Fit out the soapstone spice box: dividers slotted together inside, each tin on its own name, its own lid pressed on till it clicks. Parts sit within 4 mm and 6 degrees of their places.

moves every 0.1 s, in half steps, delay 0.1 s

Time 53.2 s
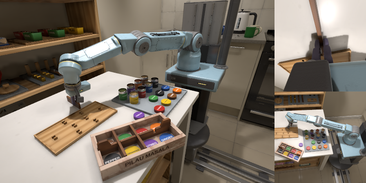C527 R425593408481597516566500575007e502531442

R500498500
R500494500
R500482500
R503472497
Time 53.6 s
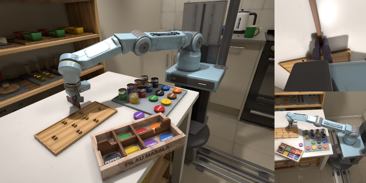C527 R425593408482597516566500575007e502531442

R525468484500502500500
R551468467502506500500
R579468445502510501500
R599474432502514501500
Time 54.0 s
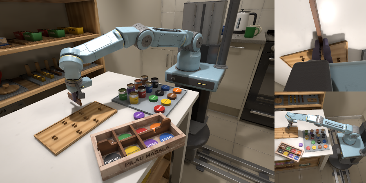C527 R430586404482597517567500574007e507522439

R610476427502514501500
R608480428502514500500e567456456
R609484425502514500500
R611486423502514501500
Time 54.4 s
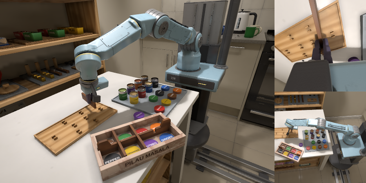C527 R452581389482596520575500567007e522508428

R613486423502514501500
R609488425502514500500
R609490425500514500500
R611494423502514501500
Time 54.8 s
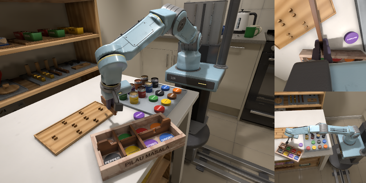C527 R477578373484596523581499558007e537506419

R611496425502514501500
R611498425502514501500
R601502434502512500500
R584506442502510500500
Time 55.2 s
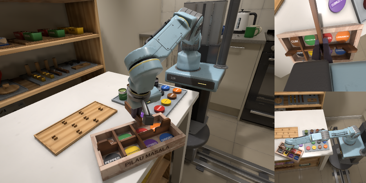C527 R501577356485595526587500549007e550511411

R558510459500508500500
R537510474500506500500
R518508489
R505508497
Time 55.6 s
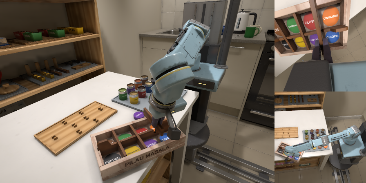C527 R515579347487595528590500543007e555521406

R502504500
hold
hold
hold
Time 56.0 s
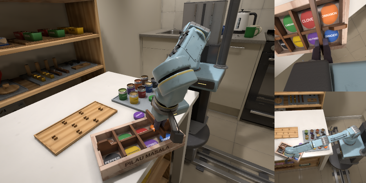C527 R516580346487595528590500543007e556522406

hold
R498506500
R499510502500500502500
R499514502
R500512500
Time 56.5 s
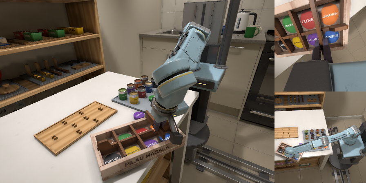C527 R516581347486595528590500543007e556522406

R500512498498500499500
R501508496495500497500
R501506498495500497500
R500508500493500498500
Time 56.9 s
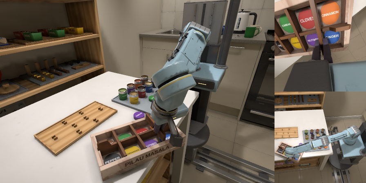C527 R516583346487596526590500543007e556522406

R500512502493500498500
R500518502495500497500
R498524500
R498524500
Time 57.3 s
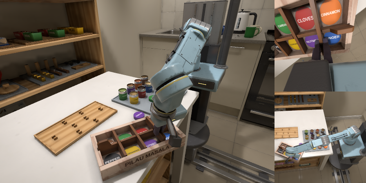C527 R516587346489597523590500543007e556519406

R500520500
R500514500
R500508500
R500510500
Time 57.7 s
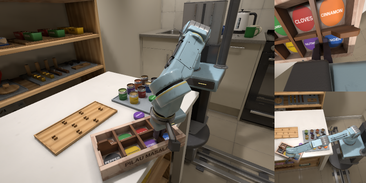C527 R516590346489597522590500543007e556520406

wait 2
R498504500500500500512
R498500500
R496498499
R496494499500500502500
R498480499
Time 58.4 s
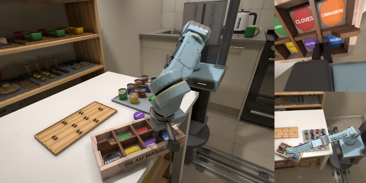C527 R515590346489597523590500543007e556521406

R500464500
R500442510
R501430520502498500500
R502438541502496501500
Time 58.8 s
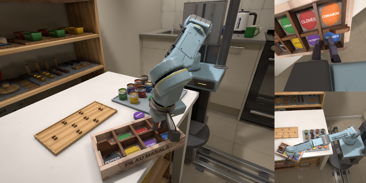C527 R515580348489597523590500543019e556516407

R502458559504494501500
R505464569504494501500
R505472579505492503500e522410540
R506480591505492503500
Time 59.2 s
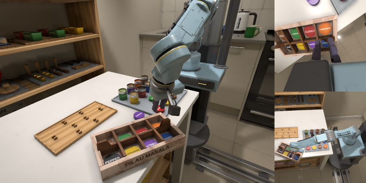C527 R516571359487596524588500547019e562497413

R507484601507490502530
R506490616507488502500
R506496624507488504500
R506502630507488504500
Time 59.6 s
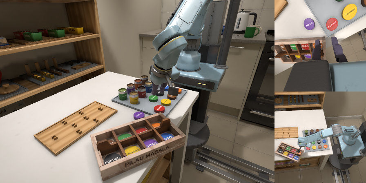C527 R517568384482595527584500555034e567478424

R506506632507488504500
R505510635507488504500
R506514632507488504500
R507518634507488504500
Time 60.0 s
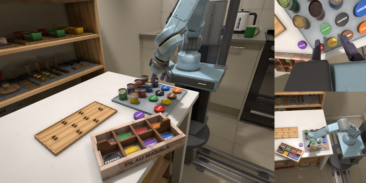C527 R518570413476593529578500563049e572465436

R505520629508488506500
R505524618505490505500
R506526598505490505500
R503524571
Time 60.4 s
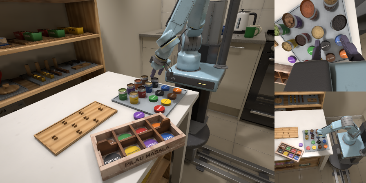C527 R520574440470591530572500569049e574459443

R502520541502496501500
R499512519
R500508508
hold
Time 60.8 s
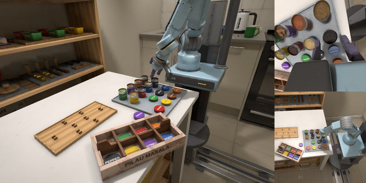C527 R520578448468590531570500571049e574460441

R500502500
hold
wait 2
R499512504
R498524507
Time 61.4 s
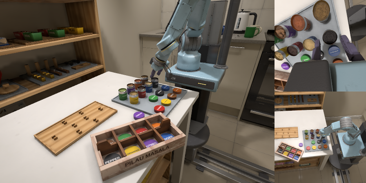C527 R520578448468590531570500571049e574460440

R498530507
R500530506
R503522505
R503512503502500500460
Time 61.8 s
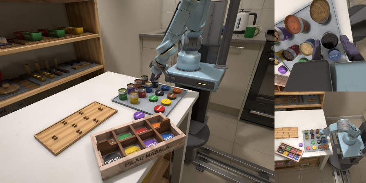C527 R520584450468590531570500571049e572465435

R502504500500500500460
R500500498500500500460
R500500500500500500460
R500500500500500500490
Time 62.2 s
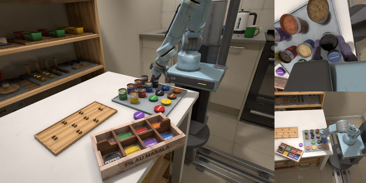C527 R520586450469590531570500571041e572466434

R500500502500500500490
R500500500500500500490
R500496500
R500492500
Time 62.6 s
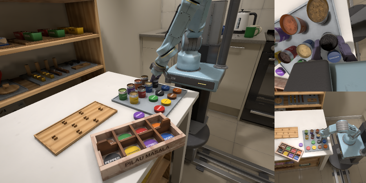C527 R520586450469590531570500571040e572467434

R500480500
R500464500e505466538
R500432498500498500500
R496402493500496500500
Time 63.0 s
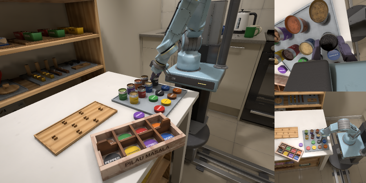C527 R520581450469590531570500571040e573462438

R491384473500486500500
R484382451500472500500
R475396424502458501500
R470412402500448502500
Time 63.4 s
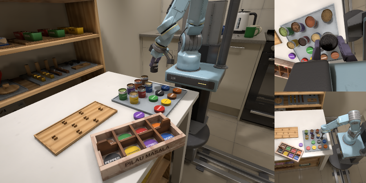C527 R518558444466590527562500579040e578449460

R465430383500438500500
R463444377500432500500
R461458369500430502500
R462468365499428502500
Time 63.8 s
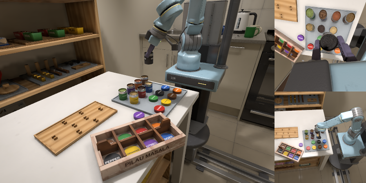C527 R511542421457590510522499598040e577447464

R462480365498426500500
R462488365500426500500
R462498363498426500500
R463508361498424500500
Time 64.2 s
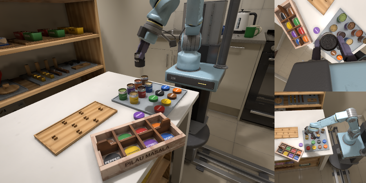C527 R503537392458590487468499595040e568452456

R465518367498426500500
R465526369498428500500
R468536378498434500500
R471542390498438500500
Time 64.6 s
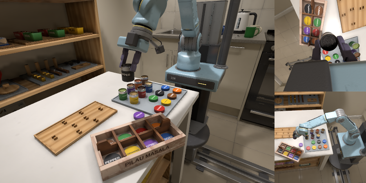C527 R496540362472590467423499563040e549464445

R476546405498446500500
R480552418498454499500
R482556426498460499500
R483562438500466500500
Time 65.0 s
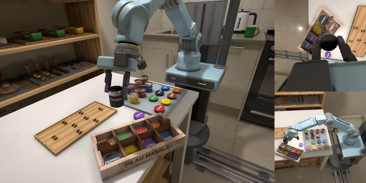C527 R491549341488590458404500527040e533485434

R487570448500470500500
R489570457498476500500
R492566469498484500500
R495558481500490500500
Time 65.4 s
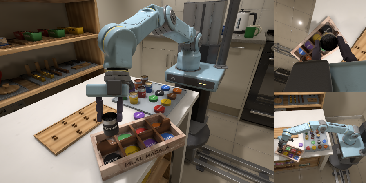C527 R488563329498590456400500504040e527510424

R498538492
R499526496500498500500
R500514498
R500514500
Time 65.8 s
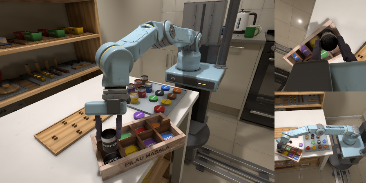C527 R487572327500590456400500499040e527520421

R500510500
hold
hold
R500500500
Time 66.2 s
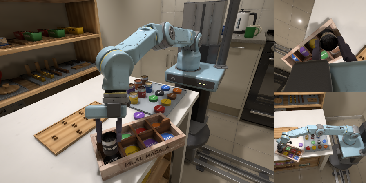C527 R487575327500590456400500499040e526521420

hold
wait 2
R501518498
R501536498
R501546498
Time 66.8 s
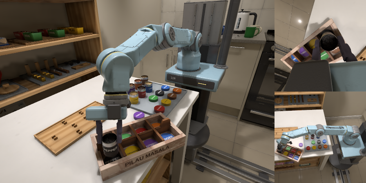C527 R487577326500590456400500499040e526522420

R500544500
R500532500
R498516499500500500510
R498506500500500500506
